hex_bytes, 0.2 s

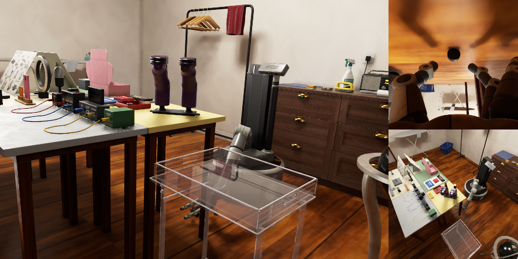R 84 958 1786, -43 74 52, -80 -4 -61, 71, tips 0 -49 175, 30 125 157, 0 46 178, -30 125 157. Base. Camera 1017, 1 23 97, 100 -6 0

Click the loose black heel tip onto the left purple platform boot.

80080080080D7E1806872800800800800800800800800800800800800800800800
